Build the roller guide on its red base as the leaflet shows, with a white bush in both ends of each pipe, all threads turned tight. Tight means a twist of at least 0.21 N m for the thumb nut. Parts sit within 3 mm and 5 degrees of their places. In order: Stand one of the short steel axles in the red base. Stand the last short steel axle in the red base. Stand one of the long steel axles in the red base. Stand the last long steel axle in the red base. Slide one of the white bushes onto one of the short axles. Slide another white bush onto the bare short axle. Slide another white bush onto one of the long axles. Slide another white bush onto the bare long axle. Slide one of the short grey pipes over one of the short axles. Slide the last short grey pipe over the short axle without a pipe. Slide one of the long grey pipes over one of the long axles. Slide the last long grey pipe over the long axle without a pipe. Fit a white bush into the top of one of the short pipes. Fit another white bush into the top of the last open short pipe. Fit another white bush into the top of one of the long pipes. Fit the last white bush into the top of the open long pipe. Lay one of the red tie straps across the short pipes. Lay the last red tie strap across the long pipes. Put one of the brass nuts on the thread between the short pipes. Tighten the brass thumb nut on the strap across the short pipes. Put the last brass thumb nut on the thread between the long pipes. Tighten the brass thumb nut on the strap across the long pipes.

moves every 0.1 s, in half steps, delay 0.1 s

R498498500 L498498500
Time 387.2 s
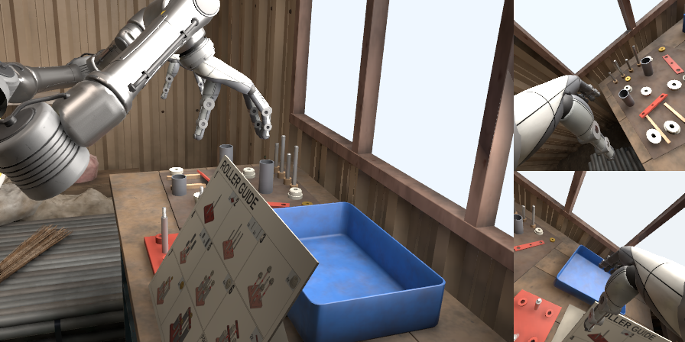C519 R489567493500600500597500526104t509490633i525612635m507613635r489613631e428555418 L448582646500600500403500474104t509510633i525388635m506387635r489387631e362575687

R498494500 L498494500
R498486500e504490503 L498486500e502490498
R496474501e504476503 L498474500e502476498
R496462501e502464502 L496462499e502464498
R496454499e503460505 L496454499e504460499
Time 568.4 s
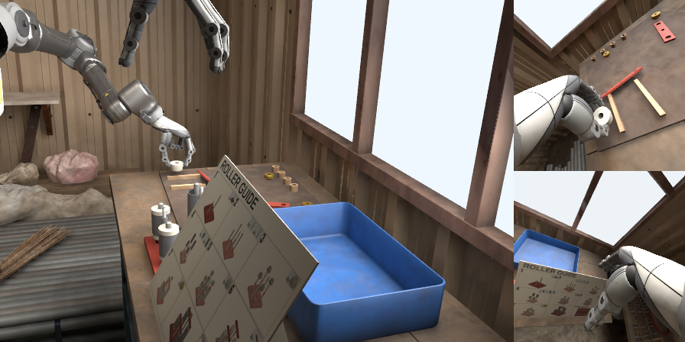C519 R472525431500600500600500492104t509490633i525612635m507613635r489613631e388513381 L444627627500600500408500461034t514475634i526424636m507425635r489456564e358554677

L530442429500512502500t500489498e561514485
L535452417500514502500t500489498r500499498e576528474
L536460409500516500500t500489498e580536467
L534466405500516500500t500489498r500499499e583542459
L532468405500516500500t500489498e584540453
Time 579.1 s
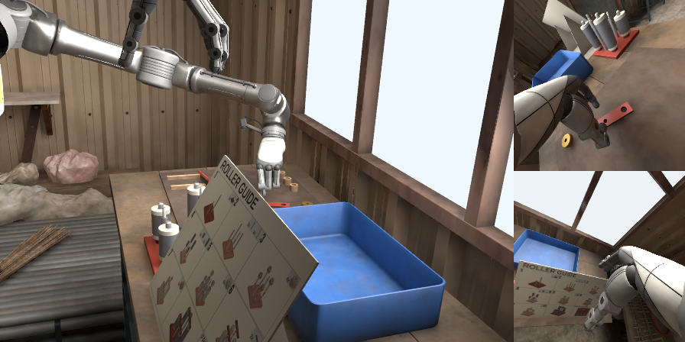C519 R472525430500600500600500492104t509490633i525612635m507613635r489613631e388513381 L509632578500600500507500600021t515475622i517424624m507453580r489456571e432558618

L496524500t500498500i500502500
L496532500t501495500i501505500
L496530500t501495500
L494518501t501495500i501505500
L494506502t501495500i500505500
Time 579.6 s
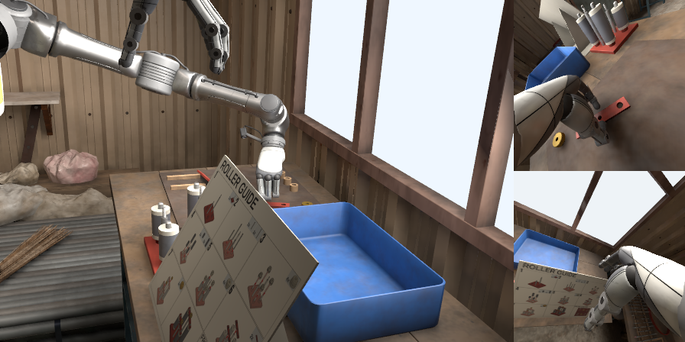C519 R472525430500600500600500492104t509490633i525612635m507613635r489613631e388513381 L509639578500600500507500600014t516471622i518428624m507453580r489456571e433561614

Lt501495500i500505500
L496498500t501495500i500505500
Lt500498499i500502499
Lt500495498i501505497m500500498r500500498
Lt500495498m500500497r500500497
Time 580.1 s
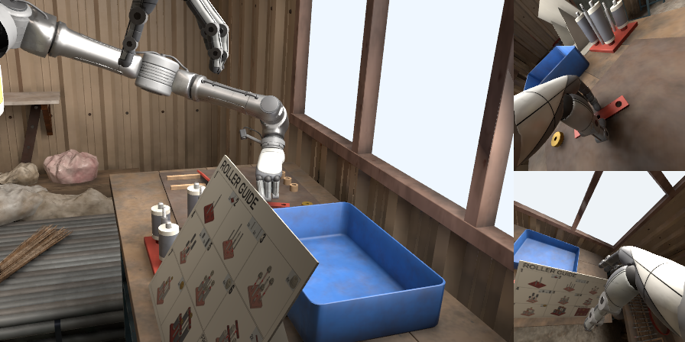C519 R472525430500600500600500492104t509490633i525612635m507613635r489613631e388513381 L509639578500600500507500600009t517467622i518432624m507453580r489456571e433561613

Lt501494498i501505498m500500496r500500497
Lt500494499m500500497r500500497
L496492502t501493498i501506498m500500497r500500497
L494484502t501492498i501507498m500500497r500500497
L494474501
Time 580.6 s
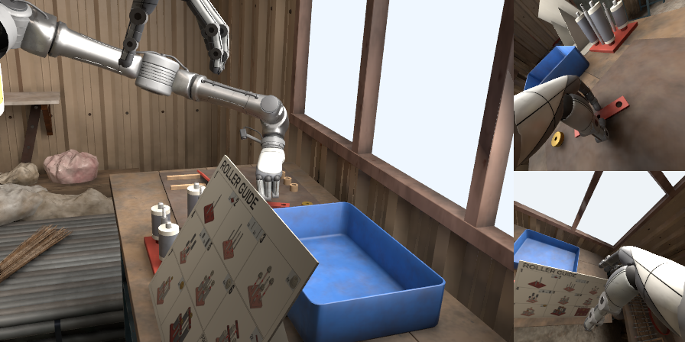C519 R472525430500600500600500492104t509490633i525612635m507613635r489613631e388513381 L509639578500600500507500600008t517467622i519432623m507453575r489456566e433561613

L492466501t500491497i501509497m500500497r500499498
L486452497500494498500t501490497i502510496m500500497r500499498e492480543
L473442490500486500500t501489497i502511496r500499497e479474566
L456436484500476500500t501489496i502511495m500499498
L442438477500466500500t501490496m500499498r500499498
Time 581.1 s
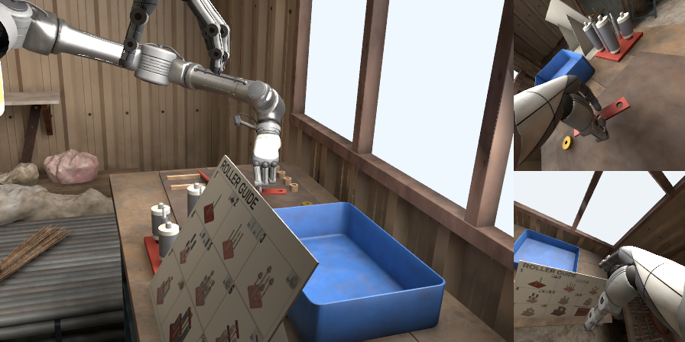C519 R472525430500600500600500492104t509490633i525612635m507613635r489613631e388513381 L505628576500600501500499600007t517466623i519432624m507453570r489455563e429557626

L435448471498462500500t501490496m500499498
L437458467498462500500t501490497m500499498r500499499
L441466465498462500500
L443472465498462500500
L445476463498462500500t501489496r500499499
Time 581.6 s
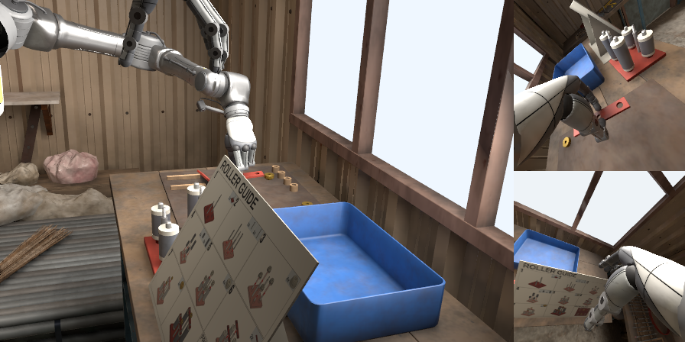C519 R472525430500600500600500492104t509490633i525612635m507613635r489613631e388513381 L489616568500600502466499594008t517466623i519432624m507451568r489454561e417550646

L446478460498462500500
L450478458498462500500
L454480456498462500500
L456480454498462500500
L458480453500462500500
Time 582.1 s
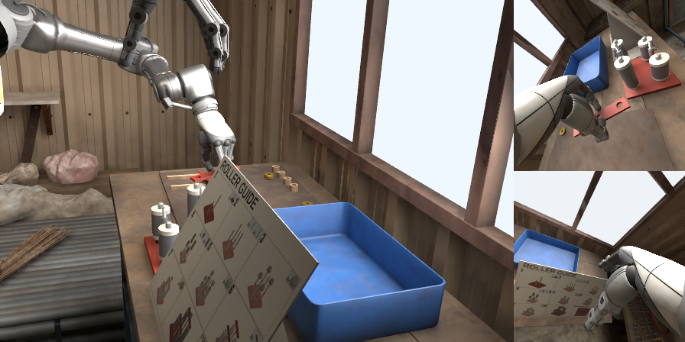C519 R472525430500600500600500492104t509490633i525612635m507613635r489613631e388513381 L476610556500600501435500576008t517466623i519432624m507451568r489453560e412554650

L460480453500462500500
L464480451500460500500
L466478449500460500500
L468478449500462500500
L469480446500464500500e536526431
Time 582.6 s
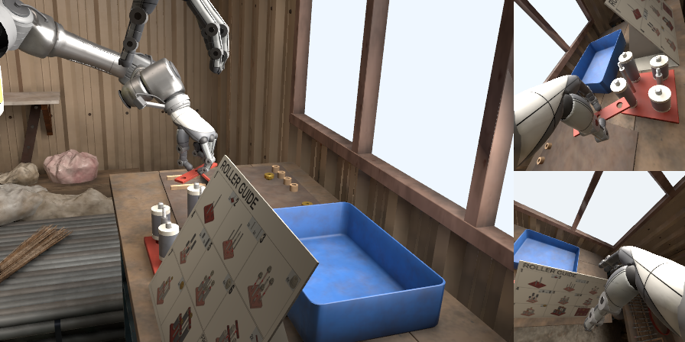C519 R472525430500600500600500492104t509490633i525612635m507613635r489613631e388513381 L466605543500600500412500547008t517466623i519432624m507451568r489453560e415565641

L471480444500462500500e541522420
L475480442502462500500
L477480440502462500500
L479482440502462500500
L481484437500464502500e536498401
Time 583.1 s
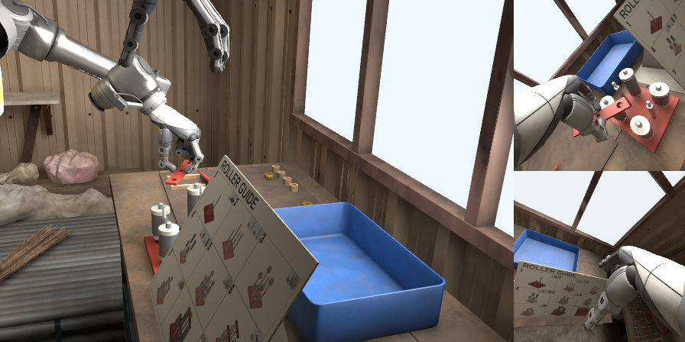C519 R472525430500600500600500492104t509490633i525612635m507613635r489613631e388513381 L460600527500600500401500513008t517466623i519432624m507451568r489453560e425572619

L483486435500464502500e542470404
L486488435502462500500e542458404
L488498435502462500500e538454404
L491506439500466500500e535440417
L492524456500476500500e527442442
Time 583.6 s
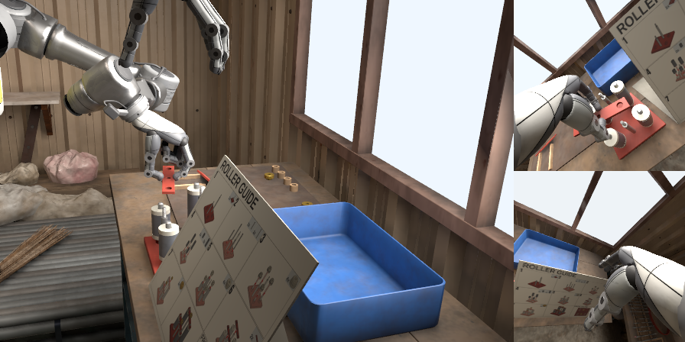C519 R472526430500600500600500492104t509490633i525612635m507613635r489613631e388513381 L457599509500600500403500478008t517466623i519432624m507451568r489453560e435566593

L496538474500484500500e517456466
L497544490e511470483
L498536500e508476495
L498520504e504486502
Le502494500
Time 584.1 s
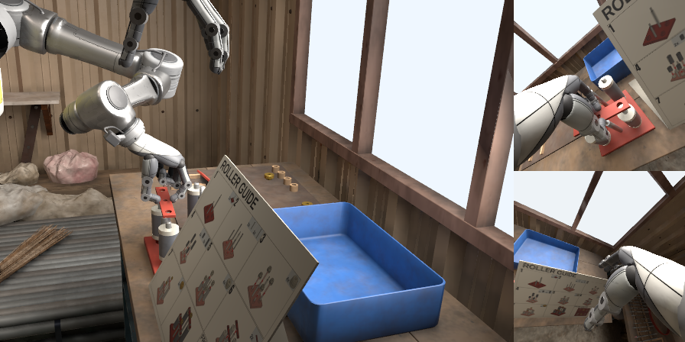C519 R472525430500600500600500492104t509490633i525612635m507613635r489613631e388513381 L456609504500600501405500468008t517466623i519432624m507451568r489453560e440555584

hold
hold
hold
hold
L496500502496498496500e500498504
L492504505487494491500e503488510
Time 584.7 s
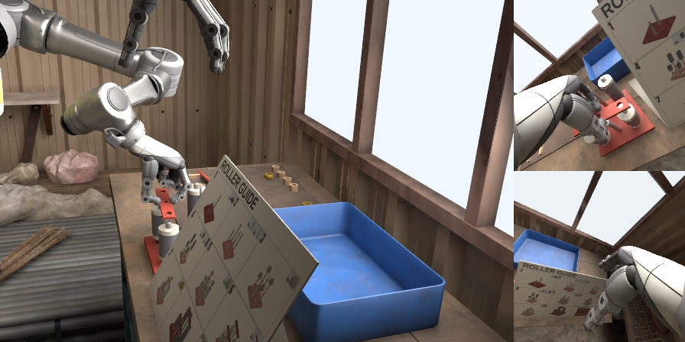C519 R472525430500600500600500492104t509490633i525612635m507613635r489613631e388513381 L456609504500600500405500468008t517466623i519432624m507451568r489453560e440555584

L492506505487494491500e503488512
L494506504494498495500e500498504
L498506502
L498508502
L498508502
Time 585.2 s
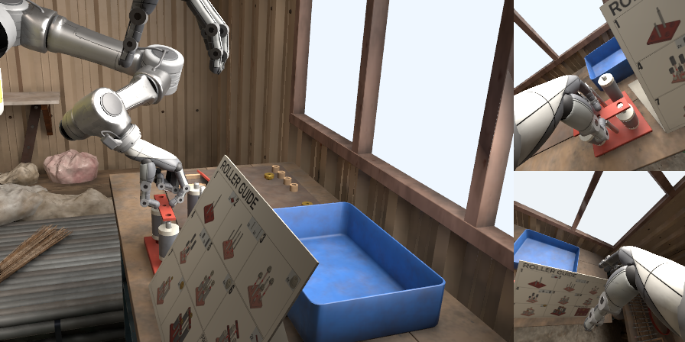C519 R472525430500600500600500492104t509490633i525612635m507613635r489613631e388513381 L456611504505600493406503465008t517466623i519432624m507451568r489453560e440553586

L498508502
L498506502
L498506502
L496506502
L496506502
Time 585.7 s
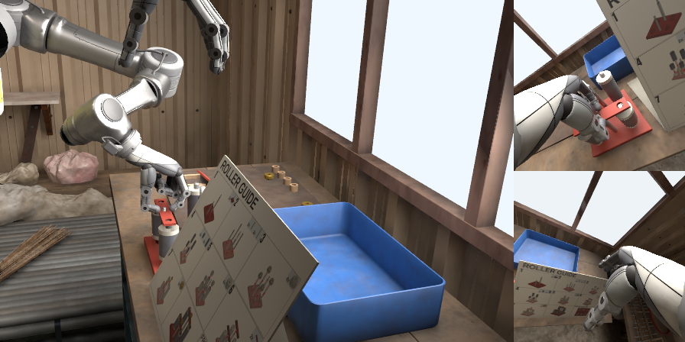C519 R472525430500600500600500492104t509490633i525612635m507613635r489613631e388513381 L456614504505600494406503465008t517466623i519432624m507451568r489453560e440555586

L498508502
L498508502
L498504502
L498500502
hold
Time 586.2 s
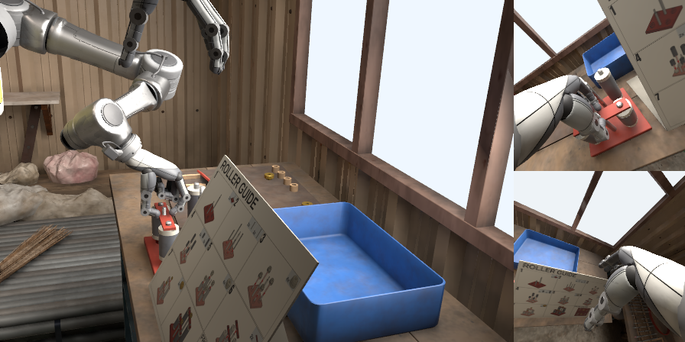C519 R472525430500600500600500492104t509490633i525612635m507613635r489613631e388513381 L456616504505600494406503465008t517466623i519432624m507451568r489453560e439557586

hold
L498498502500498500500t501495499i501506498
Lt500499500i500501500
Lt500501500i500499500
hold
Lt500502500i500498500
Li500498500
Lt499505500i499495500m500501505r500502505
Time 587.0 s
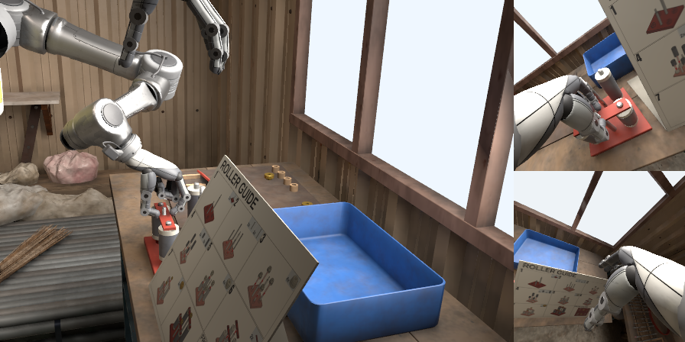C519 R472525430500600500600500492104t509490633i525612635m507613635r489613631e388513381 L456616504505600494407503464011t517468623i519431624m507451568r489453560e439557586

Lt499507499i499493499m500502508r500503507
Li498494499m500501509r500502508
Lm500500506r500501506
L496496502m500500505r500501504e504490498
L496482502
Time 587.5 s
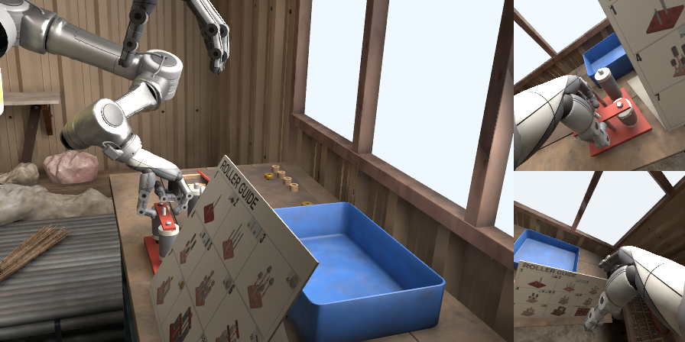C519 R472525430500600500600500492104t509490633i525612635m507613635r489613631e388513381 L456616504505600494407503465020t516475622i517424623m507453577r489456569e439557586

L499466506r500500501
L502450522r500500501e513448517
L504444544500498500500e521408530
L504456572500498502500e513412555
L508474594502498502500e499446582
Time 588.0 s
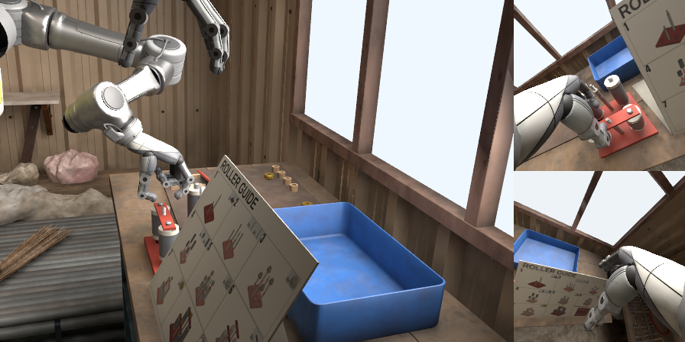C519 R472525430500600500600500492104t509490633i525612635m507613635r489613631e388513381 L456607509506600494407503464021t516475622i517423623m507453580r489457571e442545589

L509492606502496502500e488474593
L509506610502496504500
L509514608
L509516606502498502500e468494591
L509518604502496502500e463490589
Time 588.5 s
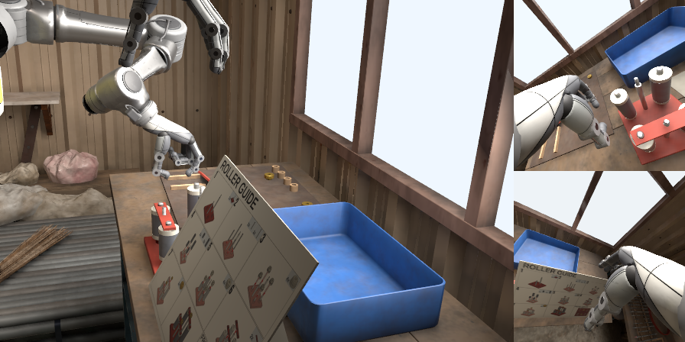C519 R472525430500600500600500492104t509490633i525612635m507613635r489613631e388513381 L459606536504600495408501462021t516475622i517423623m507453580r489457571e438537615

L511518603e455498590
L509520606502498502500e447506591
L509520608504498502500e445502585
L509518608e442492579
L509518606502496500500e442484573
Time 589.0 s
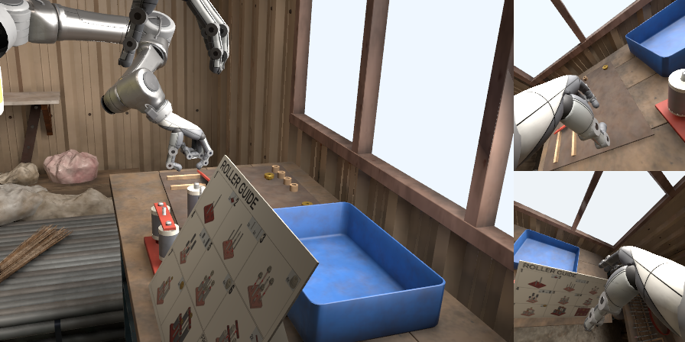C519 R472525430500600500600500492104t509490633i525612635m507613635r489613631e388513381 L462611564502600497408501460021t516475622i517423623m507453580r489457571e425536640

L509518606e441482565
L509520606502496502500
L511520603
L511522603
L509526604502498500500e447486541
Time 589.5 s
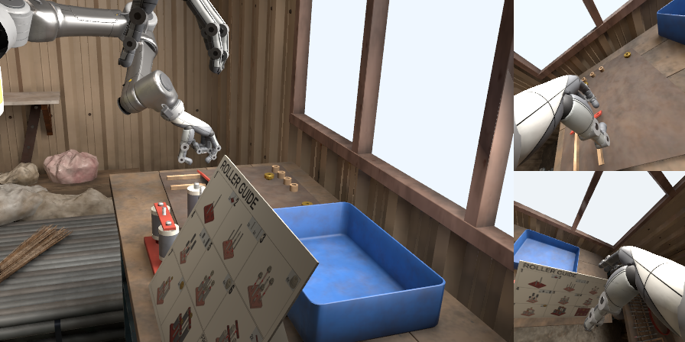C519 R472525430500600500600500492104t509490633i525612635m507613635r489613631e388513381 L465617592501600499409500457021t516475622i517423623m507453580r489457571e409532658

L508530600502496502500e456488530
L508540590e464502523
L506546574e477508514
L502546548
L500534522502498500500
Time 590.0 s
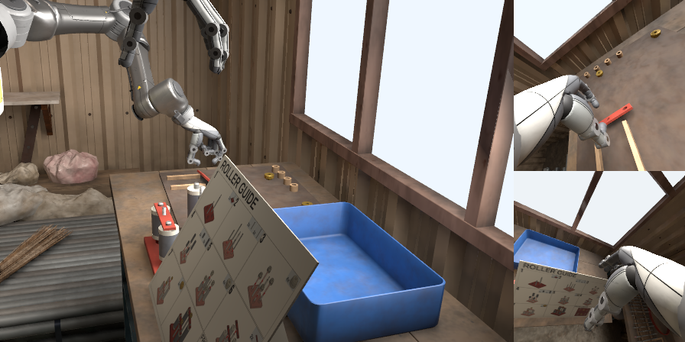C519 R472525430500600500600500492104t509490633i525612635m507613635r489613631e388513381 L468627618499600500410499456021t516475622i517423623m507453580r489457571e397530667

L499520506
hold
hold
hold
hold
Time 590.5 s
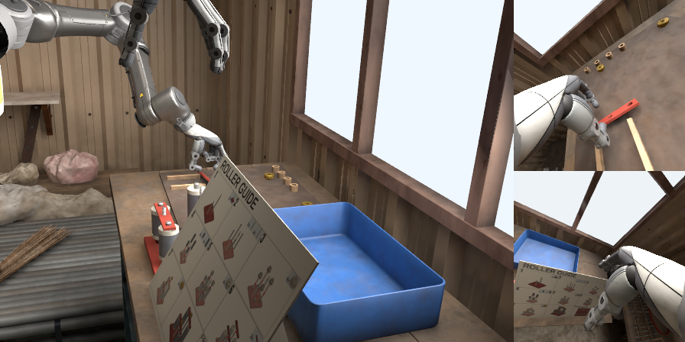C519 R472525430500600500600500492104t509490633i525612635m507613635r489613631e388513381 L468632621499600500411500455021t516475622i517423623m507453580r489457571e397533667

L498500500
L498500498
L498500498
hold
hold
L498510498
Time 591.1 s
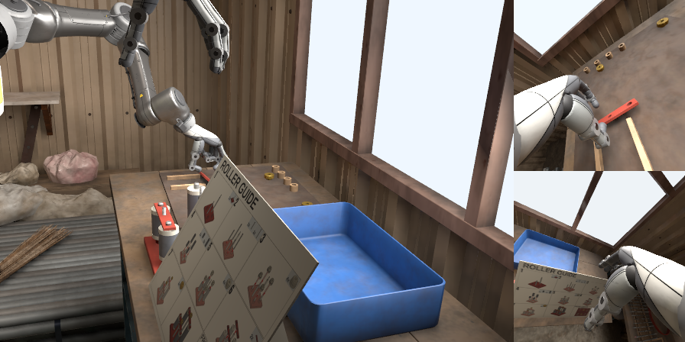C519 R472525430500600500600500492104t509490633i525612635m507613635r489613631e388513381 L468632620499600500411500455021t516475622i517423623m507453580r489457571e397533667

L500522496
L500526498
L500522502
L504514504
L506506503
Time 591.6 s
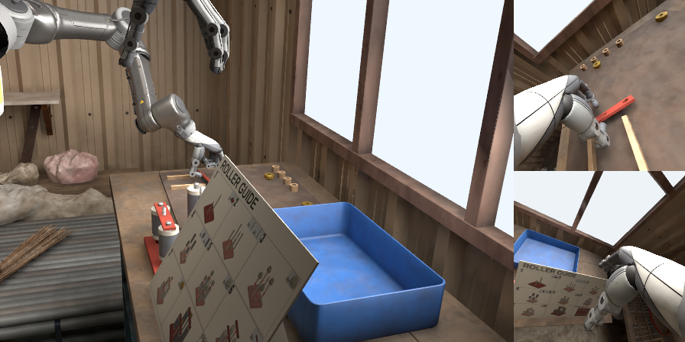C519 R472525430500600500600500492104t509490633i525612635m507613635r489613631e388513381 L468637620499600500411500455021t516475622i517423623m507453580r489457571e398537666

L508500503
L508500505
L509500507
L508500505
L506498505500500498500
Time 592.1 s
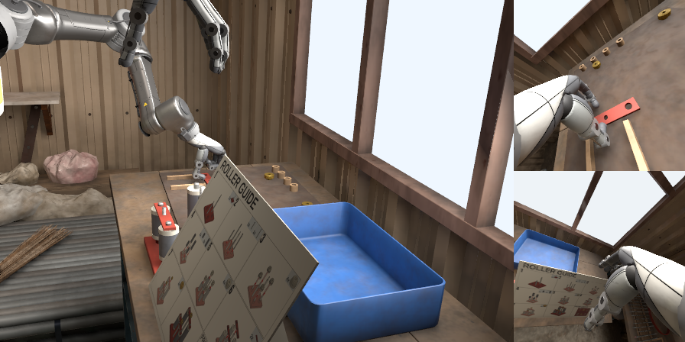C519 R472525430500600500600500492104t509490633i525612635m507613635r489613631e388513381 L471639621499600500411500455021t515475622i517423623m507453580r489457571e399538665

L504498504
L500498500500502500500
L496496494498504500500
L491494487498510500500
L490494481500514500500
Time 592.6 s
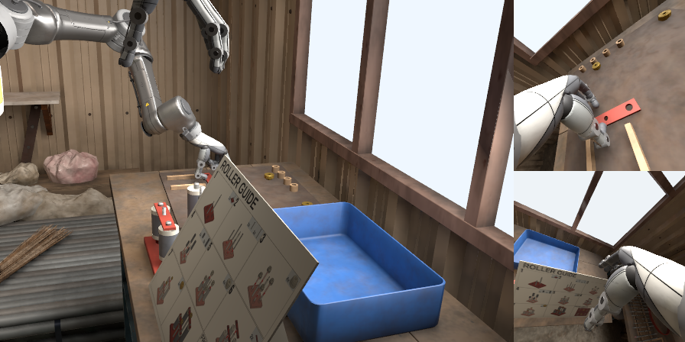C519 R472525430500600500600500492104t509490633i525612635m507613635r489613631e388513381 L472638621500600500410500457021t515475622i517423623m507453580r489457571e399538665

L492494479502514500500
L494494480500512500500e508496495
L495496490e506492498
hold
hold
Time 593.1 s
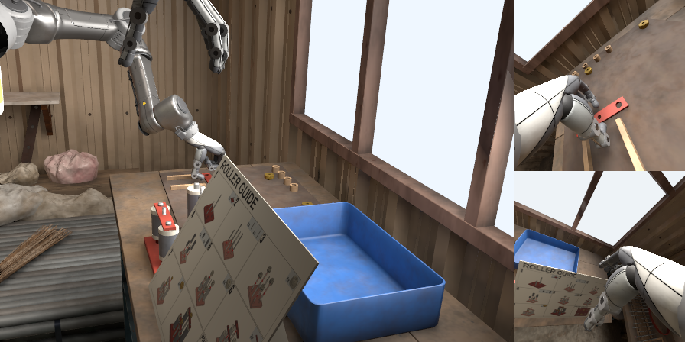C519 R472525430500600500600500492104t509490633i525612635m507613635r489613631e388513381 L470637617499600500406500466021t515475622i517423623m507453580r489457571e399537665

hold
hold
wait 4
L502500502500502498500
L506502503t500499500i500501500
L504506502t501495500i501505500
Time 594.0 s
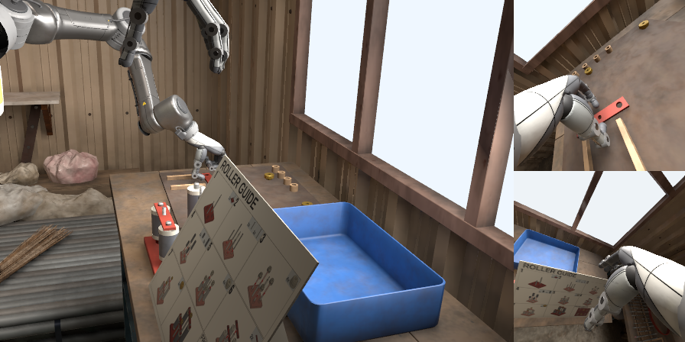C519 R472525430500600500600500492104t509490633i525612635m507613635r489613631e388513381 L471638617500600500406500467021t515475622i517423623m507453580r489457571e399537665

L500508500
L498506500t501496500i501505500
L498502500t500496500i500505500
L498500500t501496500
Lt500496500i500505500
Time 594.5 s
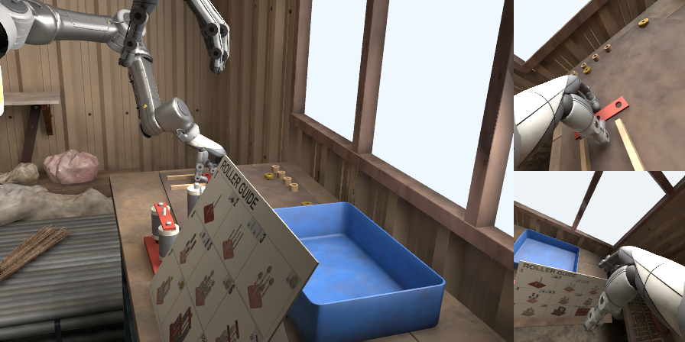C519 R472525430500600500600500492104t509490633i525612635m507613635r489613631e388513381 L472639617500600500406500467011t516469622i518430623m507453580r489457571e399538665

Lt500501500i501505500
Lt500501500i500501500
Lt500496499i500503498m500500499r500500499
Lt500493499i500503498m500500497r500500497
Li501504498m500500496
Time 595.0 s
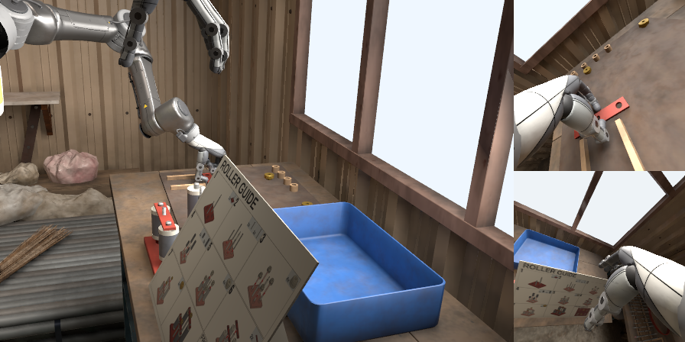C519 R472525430500600500600500492104t509490633i525612635m507613635r489613631e388513381 L472639617500600500406500467009t517468622i518433623m507453579r489457571e399538665

L498494500t501493498i501505498r500500497
L498488500t501492498i501507498m500500497r500500497
L498478500t501491497m500500497r500500497
L498468500t501491497i501509497m500500497r500500497
L498456498t501490497i502510496m500500497r500499497
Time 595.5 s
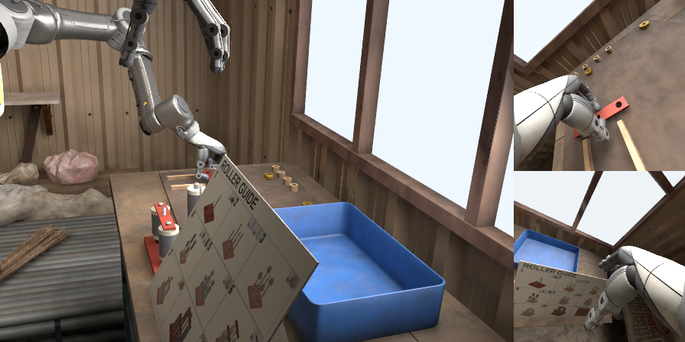C519 R472525431500600500600500492104t509490633i525612635m507613635r489613631e388513381 L471636617500600500406500467008t517467622i518432624m507453574r489457566e399537665

L499444492t501490497i502511495m500500497r500499497
L500436472e512466495
L500430448t501489497m500499497r500499498e525464486
L502436426
L502444409
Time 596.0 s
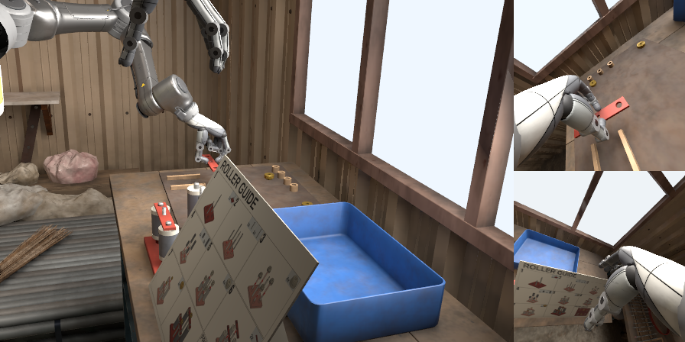C519 R472525431500600500600500492104t509490633i525612635m507613635r489613631e388513381 L472620610501600500406501467008t517467623i518432624m507452569r489455562e399528665

L502452402t501489496m500499499r500499499
L502456400e564494448
L500462402e565492442
Re504504502 L502462402e565496436
L502464400e565500432
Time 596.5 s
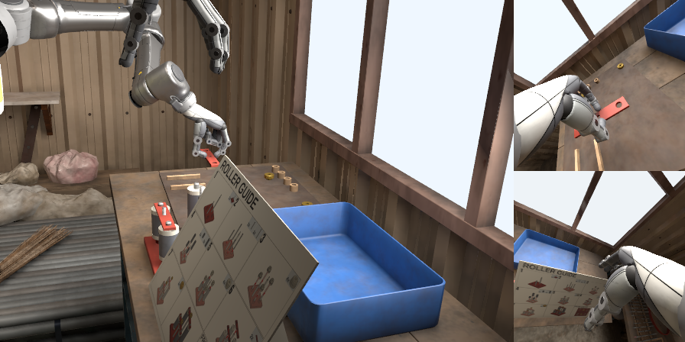C519 R472525430500600500600500492104t509490633i525612635m507613635r489613631e388513381 L473609583500600500406500467009t517467623i518432624m507451568r489454561e414526654

L502462400e562494427
L500462400500502500500
L500462400
Re506502503 L502464402e551492415
L502464402e547486412
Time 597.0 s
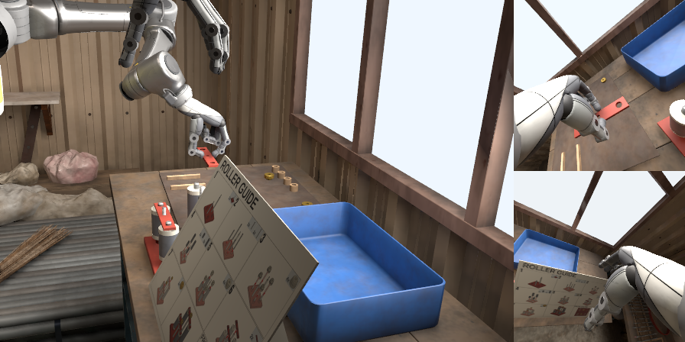C519 R472525430500600500600500492104t509490633i525612635m507613635r489613631e388513381 L474600555500600500405500468009t517467623i518432624m507451568r489454561e430525634

L502464402e543488412
Re506504503 L502464402e538490408
L500468400e532490407
Re508510503 L500472400e526494403
L502480405e520496408
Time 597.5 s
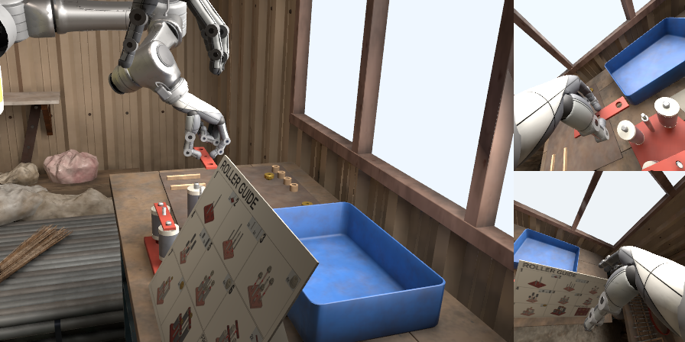C519 R472525430500600500600500492104t509490633i525612635m507613635r489613631e388512381 L475591527500600500405500468009t517467623i518432624m507451568r489454561e441522609

Re508508503 L499498414500502500500e511508415
L499516438
L497538468
L501538490
L498534500
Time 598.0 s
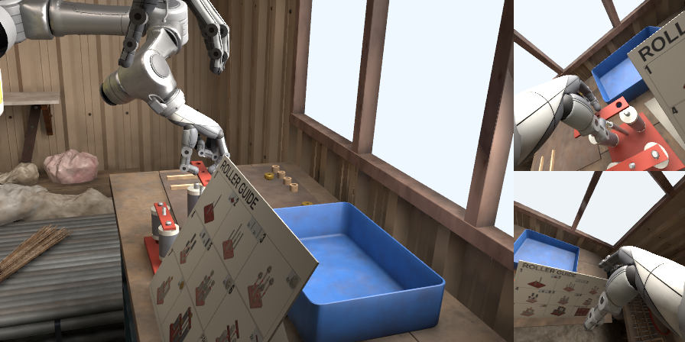C519 R472525430500600500600500492104t509490633i525612635m507613635r489613631e388513381 L475595510500600501405500468009t517467623i518432624m507451568r489454561e444525590

L496520502
hold
hold
hold
hold
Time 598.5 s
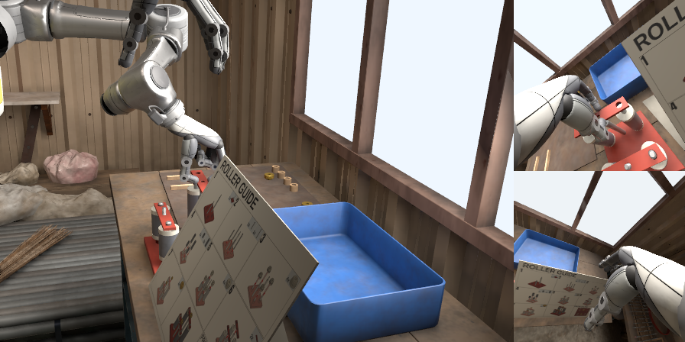C519 R472525430500600500600500492104t509490633i525612635m507613635r489613631e388513381 L475599510500600500405500469009t517467623i518432624m507451568r489454561e444529589

hold
L498496504
L497496506
hold
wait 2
L498500502498500498500
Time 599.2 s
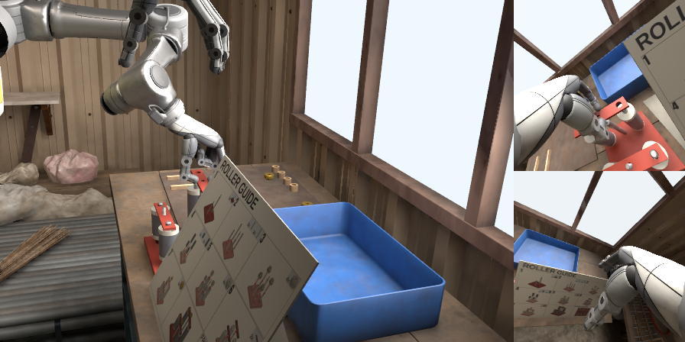C519 R472525430500600500600500492104t509490633i525612635m507613635r489613631e388513381 L475599510500600500405500468009t517467623i518432624m507451568r489454561e444528590

L496504502496498494500
L494506502495498492500
L494506502
L496506502
L498508502498500500500
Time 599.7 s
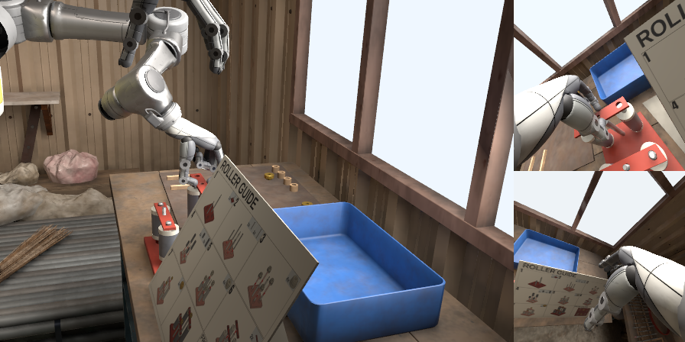C519 R472525430500600500600500492104t509490633i525612635m507613635r489613631e388513381 L475601510504600498405503468009t517467623i518432624m507451568r489454561e444530590

L498508502
L498506502
L498506502e501498492
L498508502e500502496
L498508502e500506496
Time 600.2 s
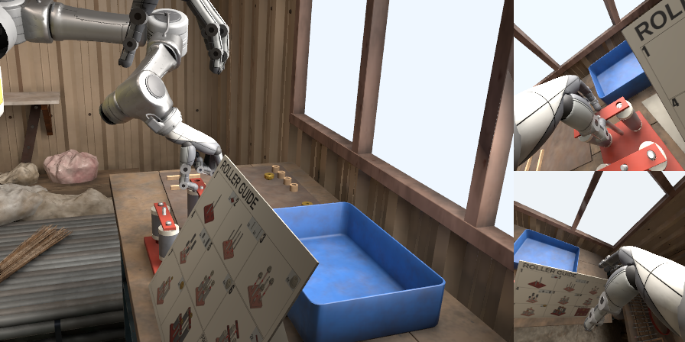C519 R472525430500600500600500492104t509490633i525612635m507613635r489613631e388513381 L475604510504600497405503468009t517467623i518432624m507451568r489454561e444532590

L498506502
L496508502
L498506502
L498504502
hold
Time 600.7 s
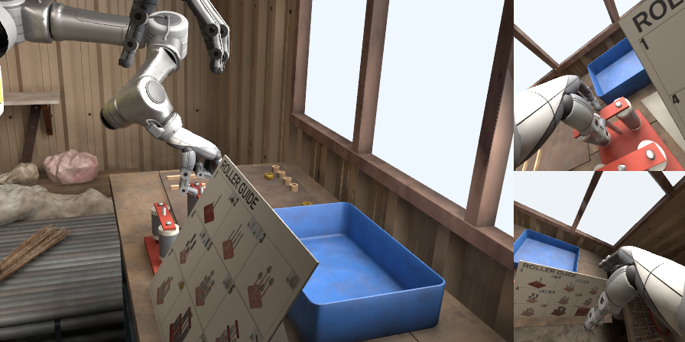C519 R472525430500600500600500492104t509490633i525612635m507613635r489613631e388513381 L475606510504600497405503468009t517467623i518432624m507451568r489454561e444533590

hold
L498500502t501495498i501506498
L498498502500498500500t500500501i500501500
Lt500501500i500499500
hold
Lt500502500i500498500
Lt500503500i500497500m500501503r500501503
